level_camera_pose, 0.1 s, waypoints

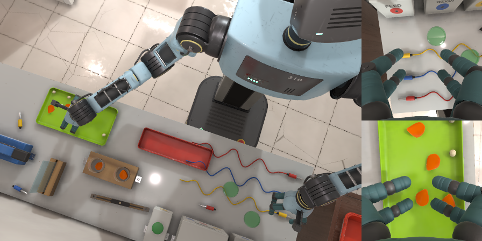R -394 1092 242, -44 88 17, 36 1 93, 25, tips 19 -21 109, 19 21 109, -19 20 109, -19 -20 109. L 346 990 -103, -16 93 -34, -91 0 41, 53, tips 18 35 131, 19 -34 131, -19 -34 131, -19 35 131. Base. Camera 1136, 1 98 20, 100 -1 0
R401773311456588517536501593025t500500500i500500500m500500500r500500500 L587747224484593466409500541053t500500500i500500500m500500500r500500500 B500500500

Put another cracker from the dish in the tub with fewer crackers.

R402777311456588517536500593024 L587747224485593466409500541054i500499500r500501500
